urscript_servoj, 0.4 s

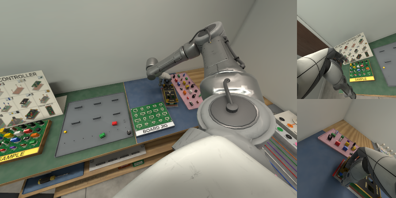R joints 74 74 -108 98 76 -83 162, 548 -567 58, 1 0 -100, -47 -88 0, 5, tips 17 36 122, 19 65 123, 7 48 67, -11 47 60. L joints 51 74 -16 127 73 -99 54, 580 344 417, 0 0 -100, -100 0 0, 104, tips 9 10 133, 25 -112 135, 6 -113 135, -11 -113 131. Torso joints 826. Base. Head -39 48. Camera 117 -50 642, 51 -42 -75, -63 -77 0
servoj([1.2934, 1.2895, -1.8861, 1.7065, 1.3315, -1.4550, 2.8268]) # right
rq_move(243) # right
set_thumb([0.017, 0.036, 0.122]) # right
set_index([0.019, 0.065, 0.123]) # right
set_middle([0.007, 0.048, 0.067]) # right
set_ring([-0.011, 0.047, 0.060]) # right
servoj([0.8955, 1.2847, -0.2806, 2.2143, 1.2735, -1.7314, 0.9444]) # left
rq_move(0) # left
set_thumb([0.009, 0.010, 0.133]) # left
set_index([0.025, -0.112, 0.135]) # left
set_middle([0.006, -0.113, 0.135]) # left
set_ring([-0.011, -0.113, 0.131]) # left
set_torso([0.826])
set_base([0.000, 0.000, 0.0000])
set_head([-0.6860, 0.8436])

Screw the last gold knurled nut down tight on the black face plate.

servoj([1.2945, 1.2876, -1.8875, 1.7056, 1.3312, -1.4579, 2.8231]) # right
rq_move(236) # right
set_thumb([0.017, 0.033, 0.122]) # right
set_index([0.018, 0.068, 0.124]) # right
set_ring([-0.012, 0.046, 0.061]) # right
servoj([0.8955, 1.2839, -0.2813, 2.2130, 1.2730, -1.7311, 0.9436]) # left
set_base([0.000, 0.000, 0.0003])
set_head([-0.6842, 0.8436])
